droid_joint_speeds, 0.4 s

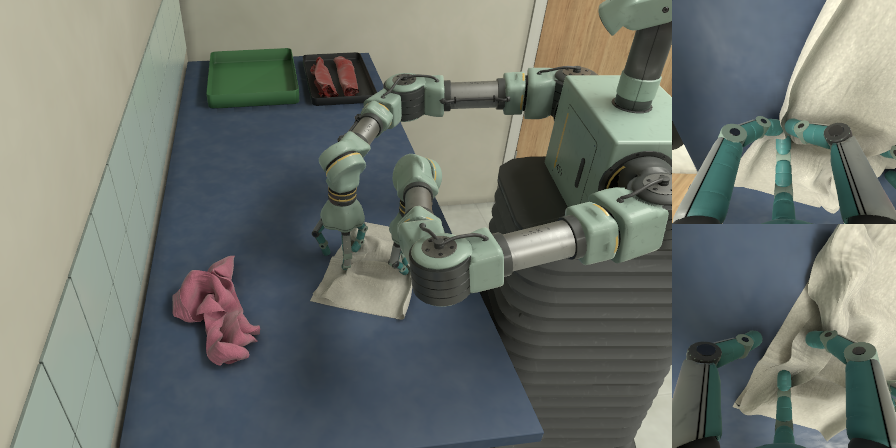R joints 86 13 -94 77 -124 101 54, 549 -28 15, -1 1 -100, -94 34 1, 57, tips 0 -37 147, 31 18 146, -31 18 146. L joints 81 17 -92 112 -134 108 100, 405 18 14, 0 0 -100, 77 64 0, 3, tips 0 10 143, 7 -4 142, -8 -5 143. Torso joints 341. Base. Camera 559 990 874, 0 -80 -61, -100 0 0

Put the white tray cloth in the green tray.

[0.05, -0.02, 0.01, -0.08, 0.04, 0.04, -0.03, 0.64, 0.000, -0.003, 0.000, 0.006, 0.005, 0.002, -0.007, 0.004, 0.002, 0.00, 0.00, 0.00, 0.01, 0.00, 0.00, 0.00, 0.99, 0.000, 0.000, 0.000, 0.000, 0.000, 0.000, 0.000, 0.000, 0.000, 0.000, 0.000, 0.000, 0.000]
